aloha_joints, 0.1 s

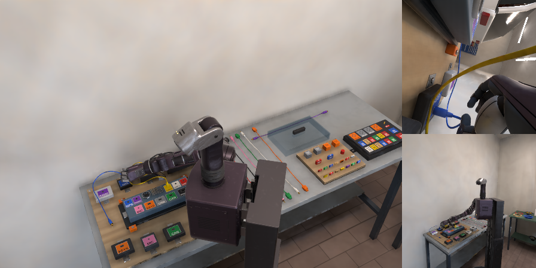R joints 10 52 -30 83 -12 10 -4, 554 -317 83, 88 -25 -41, 34 93 16, 5, tips 15 27 91, 15 52 92, 5 37 62, -8 34 55, -18 33 50. Torso joints 771. Base. Camera -143 692 1311, 23 -72 -65, -97 -25 -6
[0.180, 0.913, -0.526, 1.451, -0.211, 0.170, -0.076, 0.06, 0.015, 0.027, 0.091, 0.015, 0.052, 0.092, 0.005, 0.037, 0.062, -0.008, 0.034, 0.055, -0.018, 0.033, 0.050, 0.771, 0.000, 0.000, 0.000]

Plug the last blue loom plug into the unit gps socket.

[0.177, 1.043, -0.538, 1.628, -0.165, 0.063, -0.010, 0.07, 0.014, 0.027, 0.090, 0.015, 0.052, 0.092, 0.005, 0.037, 0.062, -0.008, 0.034, 0.056, -0.018, 0.033, 0.050, 0.771, 0.000, 0.000, 0.000]
